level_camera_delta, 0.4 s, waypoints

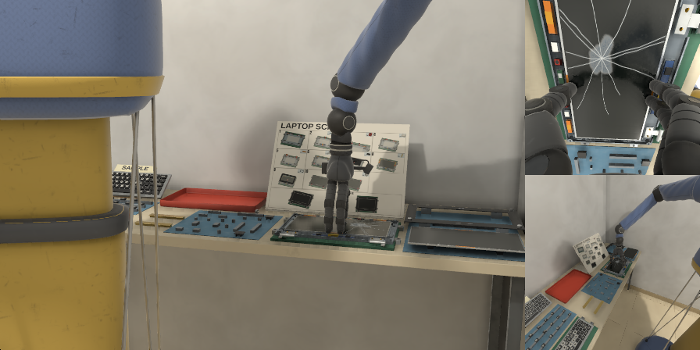R 207 416 1624, 0 100 0, -28 0 -96, 123, tips 0 -73 177, 15 72 178, -15 72 178. Base. Camera 442, 0 18 98, 100 0 0

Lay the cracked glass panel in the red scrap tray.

R496486503500501500486t500530500i500475501m500475501 B500500500
